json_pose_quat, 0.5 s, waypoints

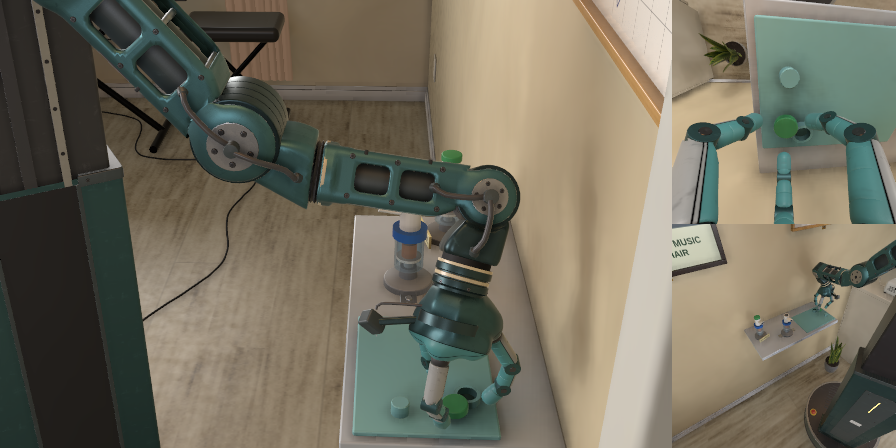R 349 368 35, -7 12 -99, -52 85 14, 57, tips 0 -37 152, 32 18 152, -32 19 152. Base. Camera 979 -113 702, -77 40 -49, 46 89 -1
{"arm": {"position": [0.349, 0.368, 0.035], "rotation": [0.016, 0.270, -0.960, -0.067], "gripper": 0.057, "thumb": [0.000, -0.037, 0.152], "index": [0.032, 0.018, 0.152], "middle": [-0.032, 0.019, 0.152]}, "base": [0.000, 0.000, 0.000]}

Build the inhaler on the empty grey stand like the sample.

{"arm": {"position": [0.349, 0.370, 0.021], "rotation": [0.018, 0.264, -0.962, -0.067], "thumb": [0.000, -0.036, 0.152], "index": [0.031, 0.018, 0.152], "middle": [-0.031, 0.018, 0.152]}}
